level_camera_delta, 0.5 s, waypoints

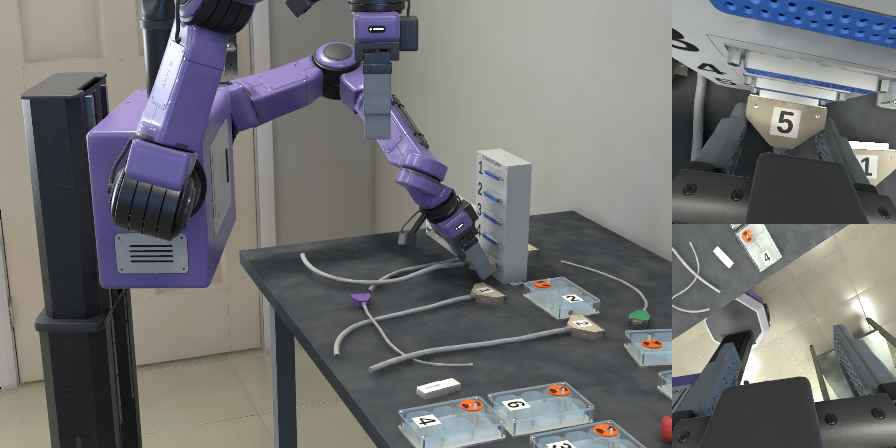R 44 257 1188, 1 100 0, -3 0 -100, 94. L 245 660 1803, 49 85 17, 32 0 -95, 69. Base. Camera 690, 0 31 95, 100 1 0

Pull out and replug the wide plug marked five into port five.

R506502502500500501500 L498498500499500502490 B501500499
